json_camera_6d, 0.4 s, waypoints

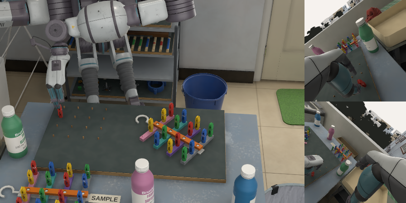R -559 -214 1677, 1 78 63, 25 60 -76, 119, tips 21 -14 152, 30 130 154, 6 130 155. L -347 -6 1833, 3 78 63, -6 -62 78, 18, tips 21 -32 153, 23 -85 155, 9 -55 93. Camera 1240, -1 -78 -63
{"right": {"position": [-0.559, -0.214, 1.677], "rotation": [0.969, -0.161, 0.187, 0.247, 0.604, -0.758], "gripper": 0.119, "thumb": [0.021, -0.014, 0.152], "index": [0.030, 0.130, 0.154], "middle": [0.006, 0.130, 0.155]}, "left": {"position": [-0.347, -0.006, 1.833], "rotation": [-0.998, 0.057, -0.030, -0.059, -0.624, 0.780], "gripper": 0.018, "thumb": [0.021, -0.032, 0.153], "index": [0.023, -0.085, 0.155], "middle": [0.009, -0.055, 0.093]}}

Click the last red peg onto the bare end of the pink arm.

{"right": {"position": [-0.559, -0.214, 1.677], "rotation": [0.969, -0.161, 0.187, 0.247, 0.604, -0.758], "gripper": 0.119, "thumb": [0.021, -0.014, 0.152], "index": [0.030, 0.130, 0.154], "middle": [0.006, 0.130, 0.155]}, "left": {"position": [-0.345, 0.001, 1.839], "rotation": [-0.998, 0.054, -0.030, -0.057, -0.625, 0.779], "gripper": 0.016, "thumb": [0.021, -0.034, 0.153], "index": [0.023, -0.084, 0.155], "middle": [0.009, -0.055, 0.093]}}
